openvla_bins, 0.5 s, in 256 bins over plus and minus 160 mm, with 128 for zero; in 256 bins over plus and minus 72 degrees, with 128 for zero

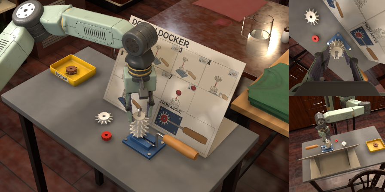R -14 46 1169, -1 77 64, 99 -8 12, 44. Camera 1723, 1 -77 -64

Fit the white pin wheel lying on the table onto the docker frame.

105 93 124 128 128 128 99
